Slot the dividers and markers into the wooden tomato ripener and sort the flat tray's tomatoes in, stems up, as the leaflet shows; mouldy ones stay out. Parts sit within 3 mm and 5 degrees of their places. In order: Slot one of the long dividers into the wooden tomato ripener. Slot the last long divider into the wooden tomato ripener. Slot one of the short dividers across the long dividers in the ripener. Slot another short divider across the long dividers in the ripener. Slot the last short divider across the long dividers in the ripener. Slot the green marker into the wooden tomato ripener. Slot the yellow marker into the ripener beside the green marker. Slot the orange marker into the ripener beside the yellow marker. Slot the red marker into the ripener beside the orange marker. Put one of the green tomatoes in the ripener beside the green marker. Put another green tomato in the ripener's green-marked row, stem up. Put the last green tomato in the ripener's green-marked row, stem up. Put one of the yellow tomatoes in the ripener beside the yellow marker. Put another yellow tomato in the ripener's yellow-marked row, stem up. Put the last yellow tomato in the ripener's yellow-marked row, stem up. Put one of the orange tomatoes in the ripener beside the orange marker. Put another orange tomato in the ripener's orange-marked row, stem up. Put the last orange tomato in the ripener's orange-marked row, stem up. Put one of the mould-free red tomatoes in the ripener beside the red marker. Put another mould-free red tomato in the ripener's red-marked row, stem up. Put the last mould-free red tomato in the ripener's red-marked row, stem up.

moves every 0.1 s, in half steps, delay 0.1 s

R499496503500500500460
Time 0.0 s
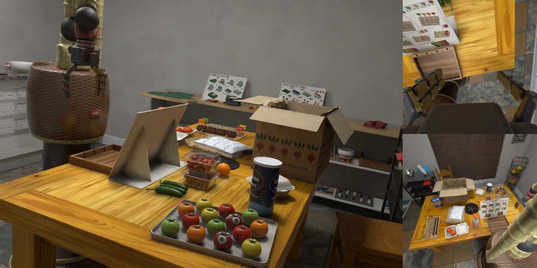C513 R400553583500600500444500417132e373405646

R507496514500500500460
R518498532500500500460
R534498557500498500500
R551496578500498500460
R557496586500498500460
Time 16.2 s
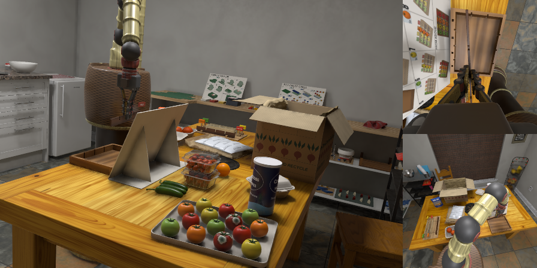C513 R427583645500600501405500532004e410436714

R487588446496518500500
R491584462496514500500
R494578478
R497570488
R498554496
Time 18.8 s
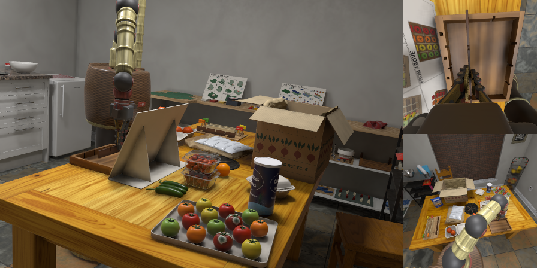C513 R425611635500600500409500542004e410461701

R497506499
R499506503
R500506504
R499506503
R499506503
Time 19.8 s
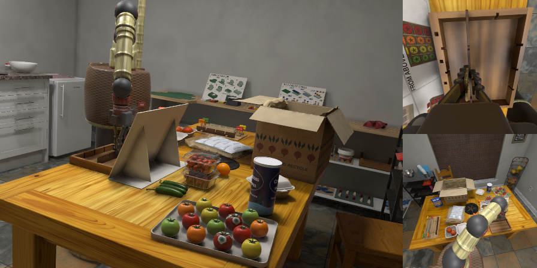C513 R424617635500600500409500542004e410466700

hold
hold
R499504503
R499512503
R499518503
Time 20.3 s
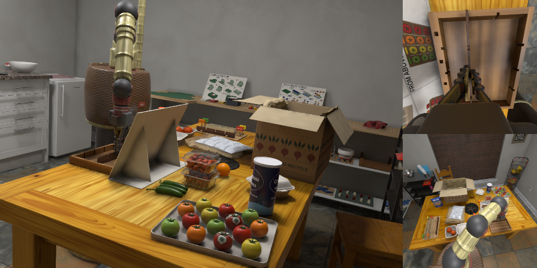C513 R424618635500600500409500542004e410467700

R499516503
R500512504
R499506503500500500518
hold
hold
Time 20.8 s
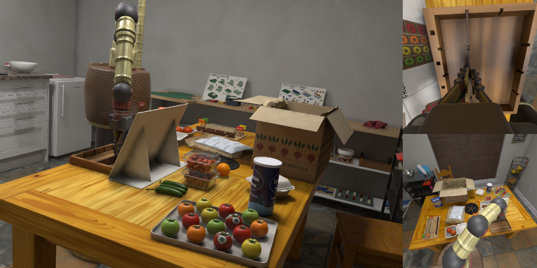C513 R424621634500600500409500542004e410470699

hold
hold
hold
hold
hold
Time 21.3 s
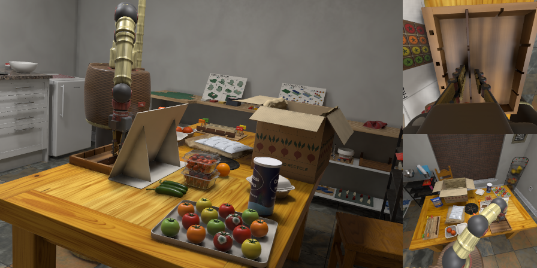C513 R424622635500600500409500542024e410470699

hold
hold
R501476502
R500452504
R500422504
R499408516500498500500
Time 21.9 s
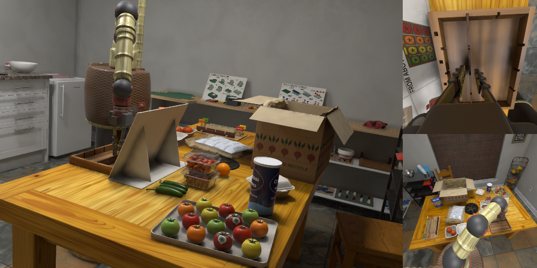C513 R424613635500600500409500542024e410463701

R499408538500494500500
R497420568500490500500
R498444592500484500500
R497462608503480501500
R497476617503478501500
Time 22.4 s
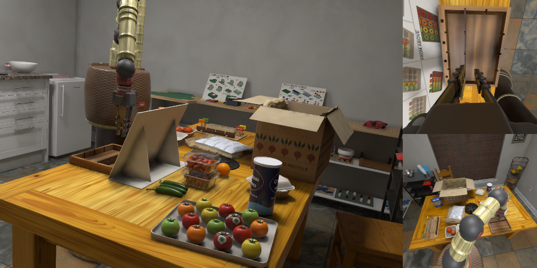C513 R424596653500600499405501531024e409441713

R499478616503476501500
R501480617503478501500
R502480615502478499500
R505482615502478499500
R508484616503478501500
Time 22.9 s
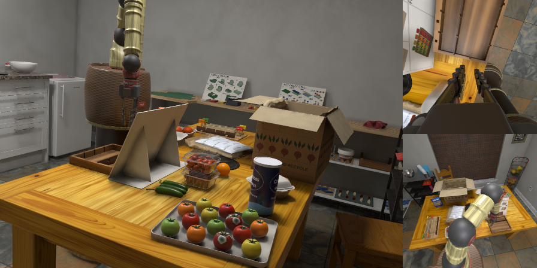C513 R424591683500600499401500511024e411427726

R514484616503478501500
R520486615502478499500
R528490613502478499500
R539494608502478499500
R552498602502476499500
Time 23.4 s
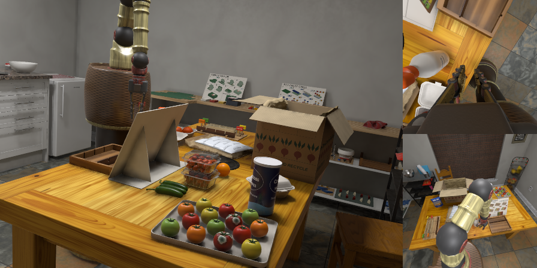C513 R431589713500600499400500491024e418420740

R561500597502476499500
R568502594502478499500
R572502589502478499500
R574504589502478499500
R577504585502478499500
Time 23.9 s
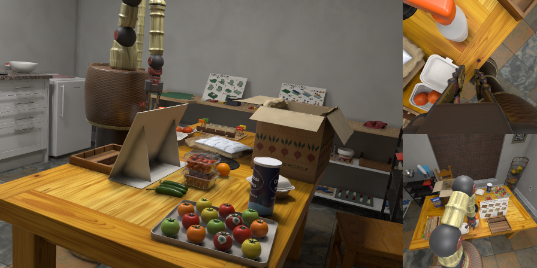C513 R450590737500600499405499470024e434419754

R579506584502478499500
R581506581501478497500
R583506580501478497500
R583504580501478497500
R583506580502478499500
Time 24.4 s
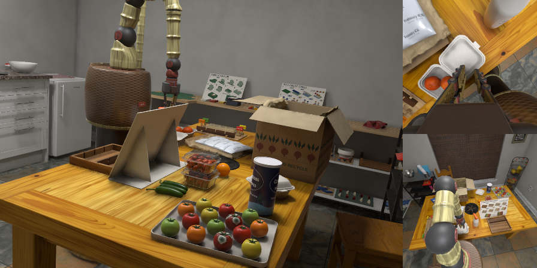C513 R471592759500600499413499451024e450421770

R582506578502478499500
R584506577504478498500
R582504578503478496500
R585504579503478496500
R583504580502478499500
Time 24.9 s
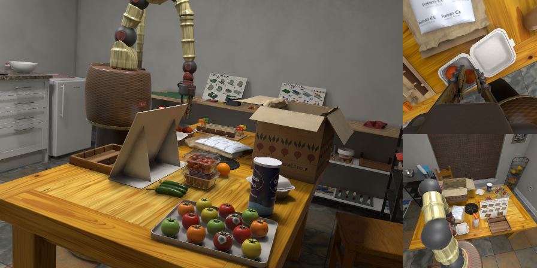C513 R493594780500600499425499434024e461425787

R585506579502478499500
R585506579502478499500
R585504579503478496500
R582504578503478496500
R582504578502478499500
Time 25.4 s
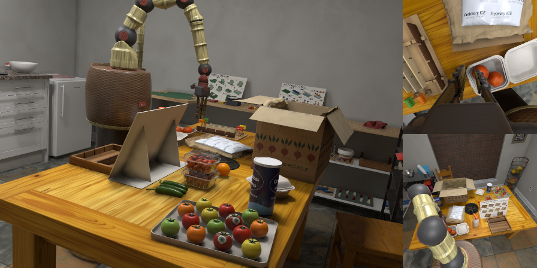C513 R515597801500600499440499420024e471432801

R583506580502478499500
R585506579502478499500
R579508575503478496500
R566520563503482496500
R548534548501488497500
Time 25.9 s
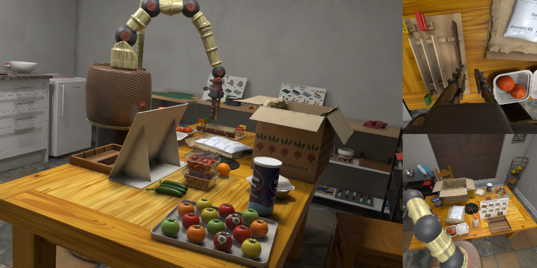C513 R537600821500600500456500410024e479443813

R526536525
R511526508
R500512500
hold
R497496499502500499500
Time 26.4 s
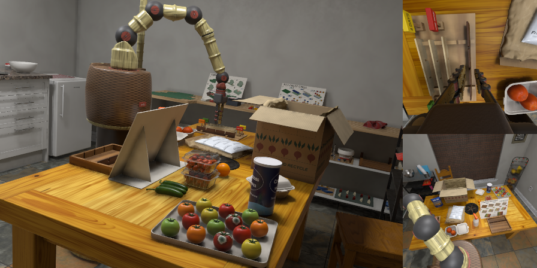C513 R540607825500600500458500409024e482449816

hold
hold
hold
hold
R495496498
R494496496
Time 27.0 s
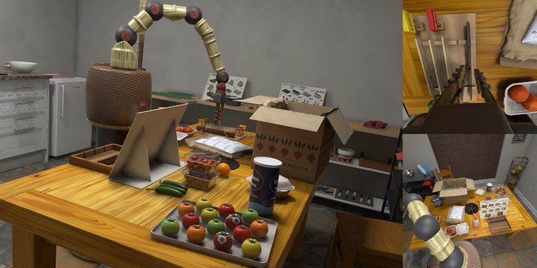C513 R540607825500600500458500409024e482449815

hold
hold
hold
R496516500
R496536500
R494552501498500501500
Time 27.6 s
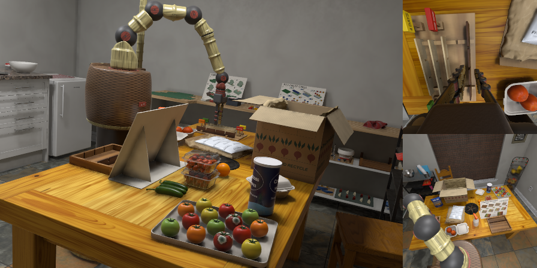C513 R540609824500600500458500409024e484453815

R498552501
R497544499
R496530500
R496512500
hold
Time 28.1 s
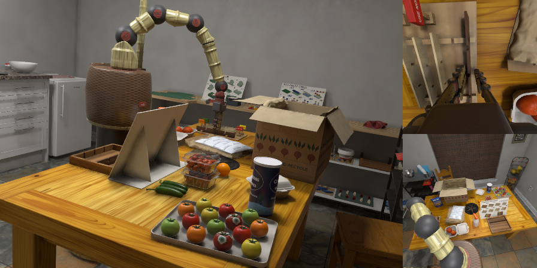C513 R540621825500600499458499409024e487461816

hold
R497496499500500500476
hold
hold
hold
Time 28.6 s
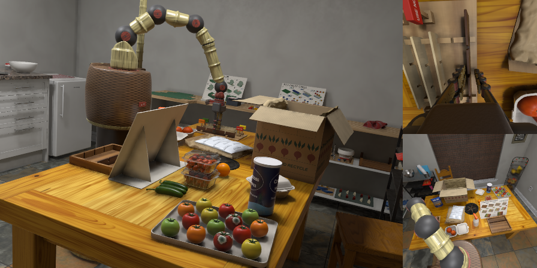C513 R540621825500600499458499409024e487461816

hold
hold
hold
hold
hold
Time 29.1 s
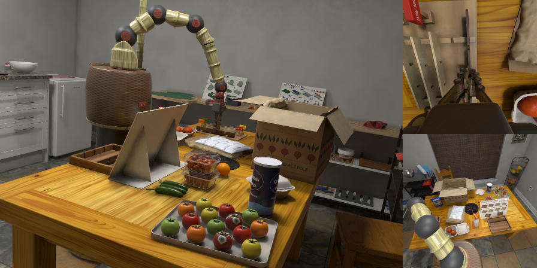C513 R540621825500600499458499409005e487461816

hold
hold
hold
R497476499
R497452499
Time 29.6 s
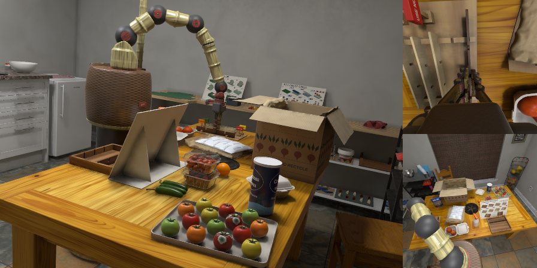C513 R540621825500600499458499409004e486460816

R497424499
R495406498
R486398489500502500500
R473404476501506502500
R451420455501512502500
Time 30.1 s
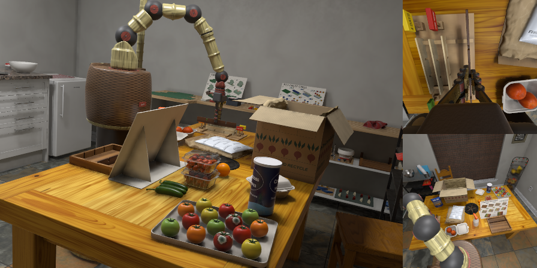C513 R538600823501600500457500410004e478441814

R433436439501518502500
R419450430499522503500
R419454428498522501500
R419456428498522501500
R419454430499522503500
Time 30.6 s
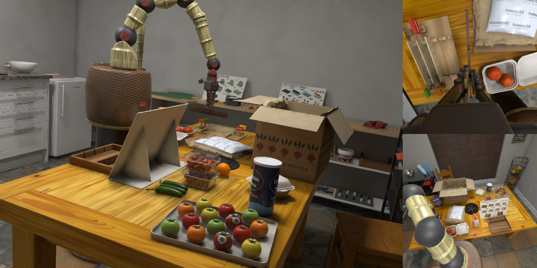C513 R520585807501600500443501418004e464424803

R419456428499522503500
R420456427499522503500
R418456427498522501500
R418456427498522501500
R419458426499522503500
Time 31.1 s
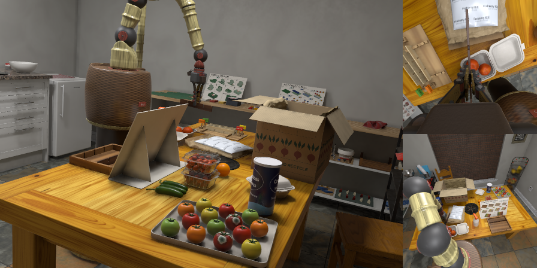C513 R499574788501600500427501431004e448411792

R421458425499522503500
R424462421499522503500
R424464417498522501500
R427468413498522501500
R429470412499522503500
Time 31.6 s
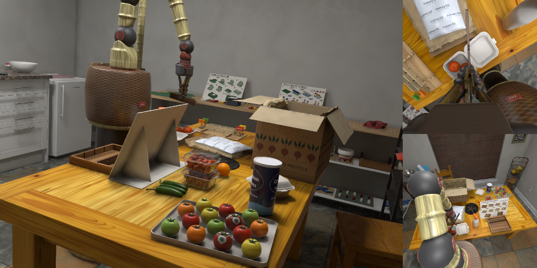C513 R479565767501600501415501447004e431402783

R431474409497522504500
R434478405496522502500
R436482404496522502500
R440484400499522503500
R443488396499522503500
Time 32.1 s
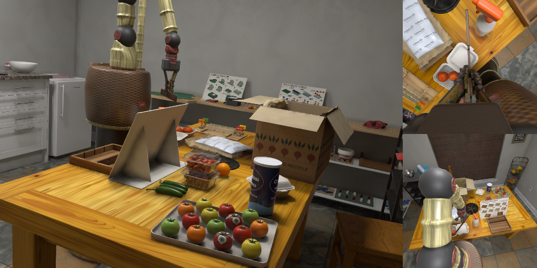C513 R462559743501600501406501465004e420399773

R445492396496522502500
R448498397496520502500
R449500396496520502500
R451506395499522503500
R451510395499522503500
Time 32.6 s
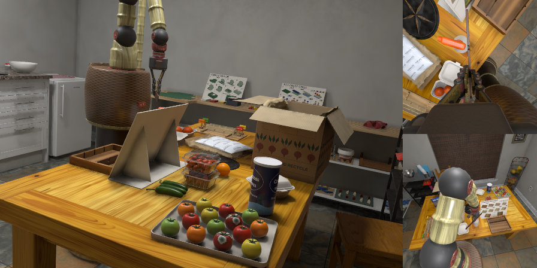C513 R448559716501600501401501483004e415402760

R449518396496522502500
R448522397496522502500
R448528401496522502500
R450532402498522501500
R452538406498522501500
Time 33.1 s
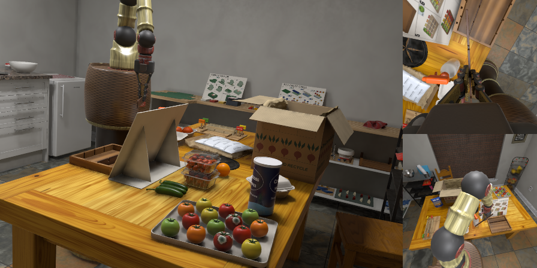C513 R434565689500600501400500503004e411411741

R452544406496522502500
R452550410496522502500
R453552412496522502500
R452556414496522500500
R454560418497522499500
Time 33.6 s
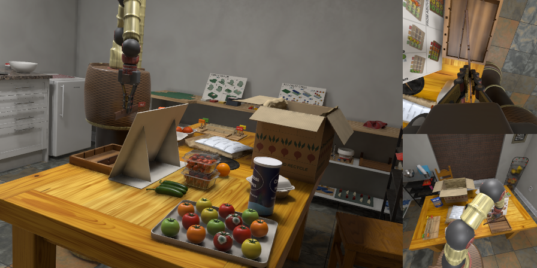C513 R422578664500600501403500523004e406426723

R454564420497522499500
R458568423496520502500
R465572437496518502500
R474574455496514502500
R482572471
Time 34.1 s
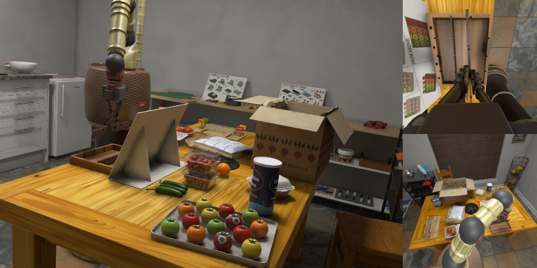C513 R411596645500600501408500540004e401446708

R489566483497502499500
R497552493
R499534498
R498514501
hold
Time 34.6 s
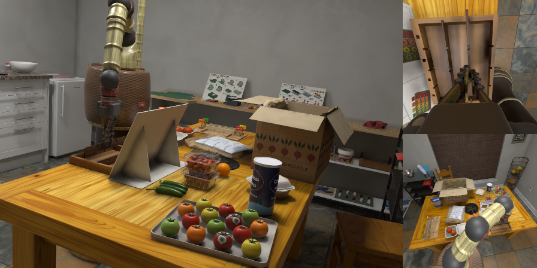C513 R409611641500600500409500542004e401457703

R499496503
hold
hold
hold
R502496504
hold
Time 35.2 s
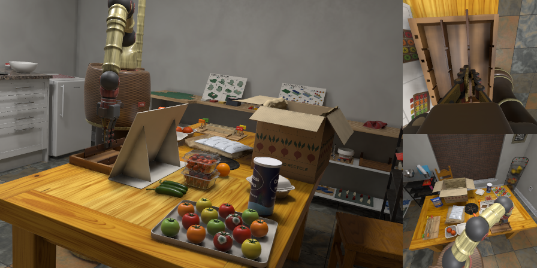C513 R409611641500600500409500542004e401457703

hold
R500496504
hold
hold
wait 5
R497502504
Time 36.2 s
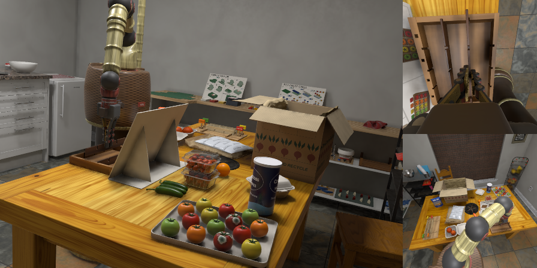C513 R409611641500600500409500542004e401457703

R495506504
R495508504
R498506501
R498508501
R499508503
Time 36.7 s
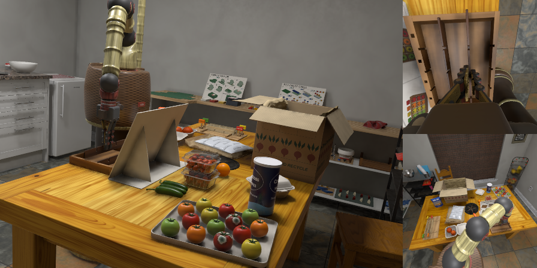C513 R409614642500600500409500542004e401459702

R499508503
R499508503
hold
hold
hold
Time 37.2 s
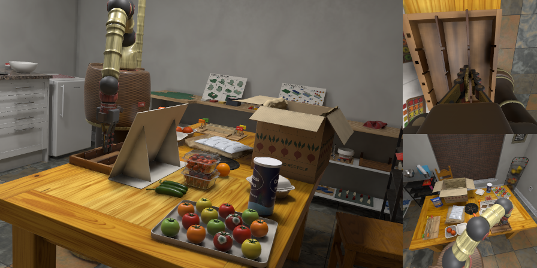C513 R409616641500600500409500542004e401461702

R500496504
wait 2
R501504502
R501514502
R499518503
R499516503
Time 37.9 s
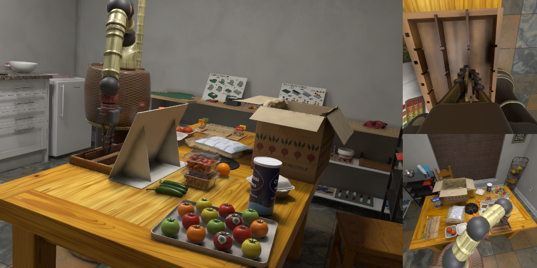C513 R409619642500600500409500542004e401463701

R499510503
R499506503498500501518
hold
R499498503500500500500
hold
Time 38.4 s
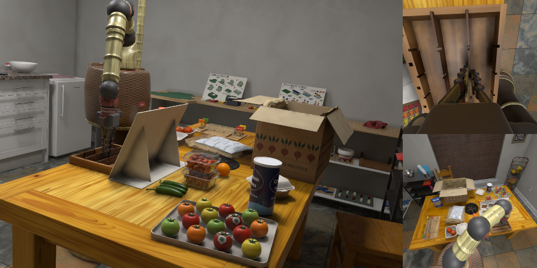C513 R409621642500600500409500542004e401465701

hold
hold
hold
hold
hold
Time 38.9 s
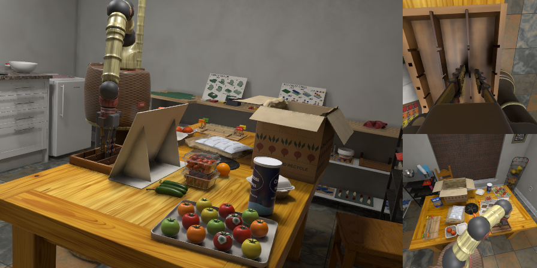C513 R409622642500600500409500542024e401465701

hold
R499478503
R500454504
R500426504
R501412515
R505414538500496500500
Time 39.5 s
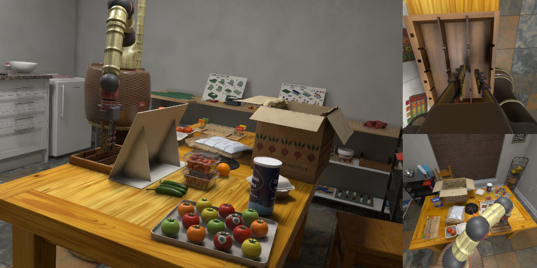C513 R409609643500600499409500542024e401454704

R508430567500490500500
R511458592502484499500
R514480607503482501500
R515494613503480501500
R515496613502480499500
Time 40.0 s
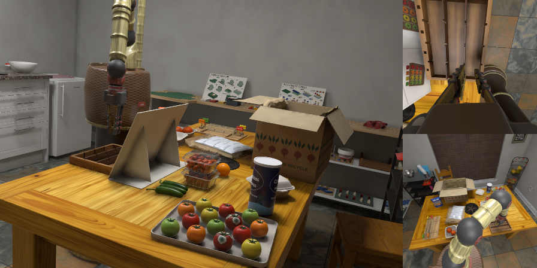C513 R412599666500600499404500529024e403438716

R515496613502480499500
R516496615502480499500
R519496613502480499500
R521498612500480500500
R523498611500480500500
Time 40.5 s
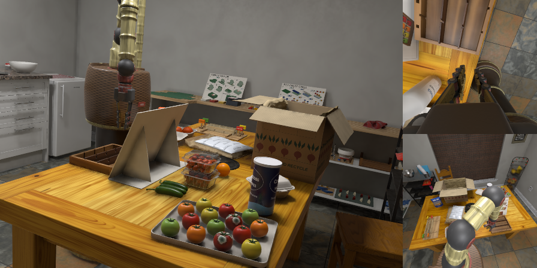C513 R417599695500600499401500511024e409430727

R527498611502480499500
R531496609503480501500
R536496607503480501500
R545496603502480499500
R552498599502480499500
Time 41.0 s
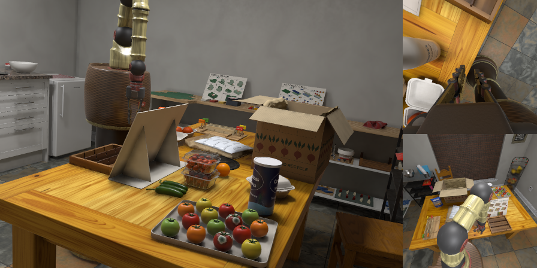C513 R427599723500600499400500492024e420426738

R559498594500480500500
R563498589500478500500
R569498587500480500500
R576496583502480499500
R578496582502480499500
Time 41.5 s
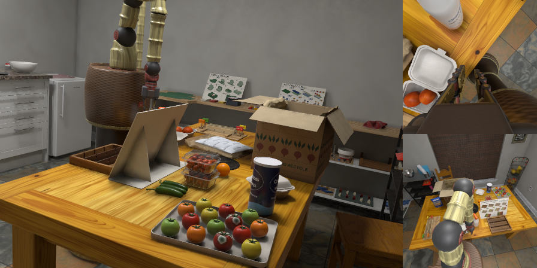C513 R444599747500600499404499474024e440426752

R580494577502480499500
R581494576502480499500
R586494572502480499500
R584494573502480499500
R586494572499480498500
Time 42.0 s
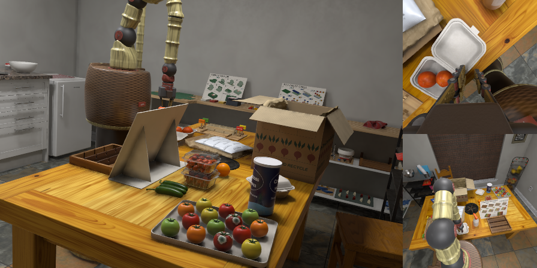C513 R465600768500600500410500456024e457426772

R588494571499480498500
R588494571500480500500
R588492571500480500500
R585494574499480498500
R583496575501480497500
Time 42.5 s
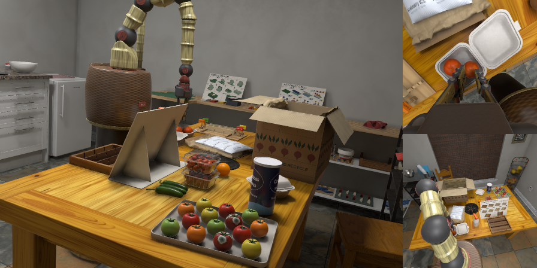C513 R488599788499600499420499440024e467427791

R583496575501480497500
R585496574502480499500
R586498576502480499500
R583498575504480498500
R581496576502480499500
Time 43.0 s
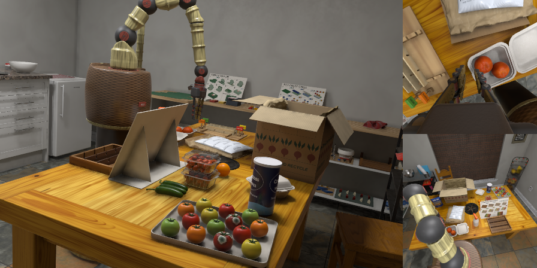C513 R510599808500600499432499426024e474432806

R583494575502480499500
R583496575502480499500
R581498574502480499500
R581496574503480496500
R581496574503480496500
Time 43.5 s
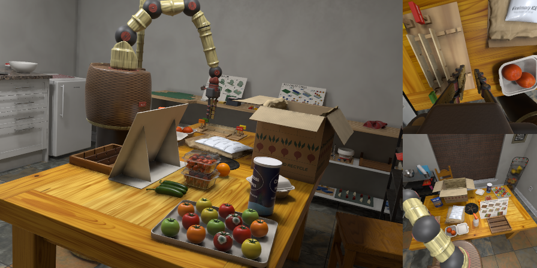C513 R532599829499600499447499415024e479440818

R577500572501480497500
R563516561502484499500
R543532543502490499500
R523534520
R508524507
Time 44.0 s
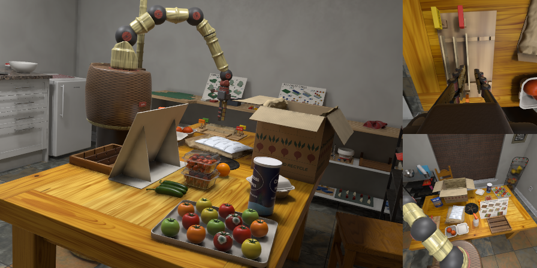C513 R548605842499600500458499409024e485452826

R498512501501500497500
hold
hold
hold
hold
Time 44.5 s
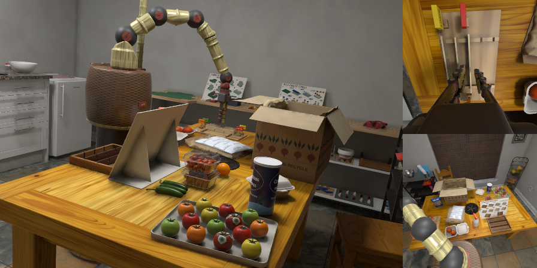C513 R548607843500600500458500409024e486454826

hold
R496496497
R496494495
hold
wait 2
R494516501
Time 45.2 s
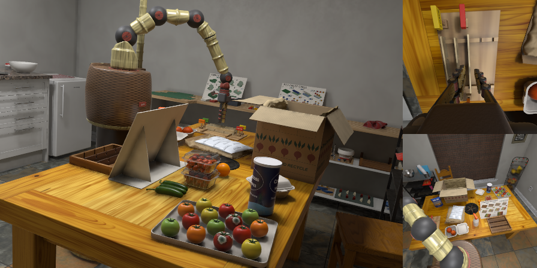C513 R548607842500600500458500409024e486453826

R490534503
R488550503
R495548503
R494542501
R497528499
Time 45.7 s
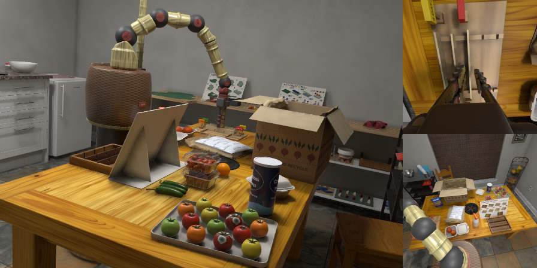C513 R546618843500600500458500409024e489463827

R497512499
hold
hold
R496496500500500500476
hold
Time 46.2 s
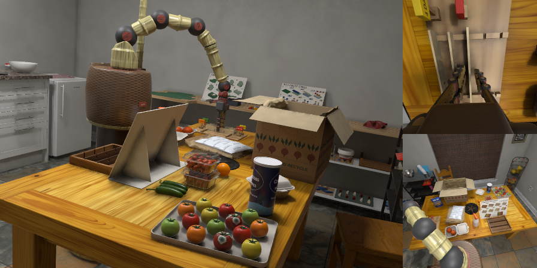C513 R546621843500600500458500409024e489464828

hold
hold
hold
hold
hold
